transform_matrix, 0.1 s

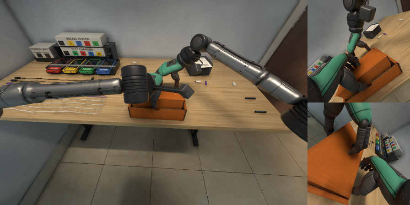R 634 -55 857, 13 -2 -99, 13 99 0, 69, tips 15 5 124, 21 89 125, 4 89 125, -13 89 122, -28 91 109. L 529 -9 890, 24 -6 -97, -95 19 -25, 59, tips 15 -9 124, 21 -82 125, 3 -84 126, -13 -77 122, -27 -79 109. Base. Head 0 31. Camera 196 0 1195, 71 0 -71, 0 -100 0
right matrix: -0.983 0.131 0.131 0.634 0.130 0.991 -0.018 -0.055 -0.132 -0.001 -0.991 0.857; gripper: 0.069; thumb: 0.015 0.005 0.124; index: 0.021 0.089 0.125; middle: 0.004 0.089 0.125; ring: -0.013 0.089 0.122; little: -0.028 0.091 0.109
left matrix: -0.198 -0.950 0.242 0.529 -0.980 0.189 -0.059 -0.009 0.010 -0.249 -0.969 0.890; gripper: 0.059; thumb: 0.015 -0.009 0.124; index: 0.021 -0.082 0.125; middle: 0.003 -0.084 0.126; ring: -0.013 -0.077 0.122; little: -0.027 -0.079 0.109
base: 0.000 0.000 0.000
head: 0.002 0.541

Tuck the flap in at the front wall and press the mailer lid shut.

right matrix: -0.983 0.128 0.131 0.633 0.126 0.992 -0.021 -0.054 -0.132 -0.004 -0.991 0.856; index: 0.022 0.089 0.125; ring: -0.013 0.090 0.122
left matrix: -0.198 -0.953 0.228 0.528 -0.980 0.191 -0.055 -0.009 0.009 -0.235 -0.972 0.888; gripper: 0.043; thumb: 0.015 -0.017 0.124; index: 0.021 -0.077 0.125; middle: 0.004 -0.078 0.126; ring: -0.013 -0.074 0.122; little: -0.027 -0.077 0.109
